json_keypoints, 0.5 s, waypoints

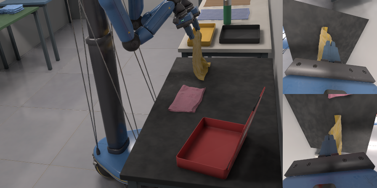R 412 73 257, 37 3 -93, -92 -8 -37, 1. L 394 279 231, 37 3 -93, 93 8 37, 2. Base. Camera 886 -1685 923, -37 80 -48, 93 36 -11
{"right": {"points": [367.4, 69.1, 368.3, 421.8, 74.1, 260.9, 402.0, 72.3, 253.0]}, "left": {"points": [349.8, 275.3, 342.3, 404.3, 280.0, 234.9, 383.6, 278.2, 226.7]}, "base": [0.0, 0.0, 0.000]}

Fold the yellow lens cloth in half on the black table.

{"right": {"points": [354.2, 68.3, 358.0, 404.6, 72.6, 248.7, 385.6, 70.8, 241.8]}, "left": {"points": [336.7, 275.0, 331.7, 387.6, 278.8, 222.6, 368.4, 277.1, 215.5]}, "base": [0.2, 0.1, 0.000]}
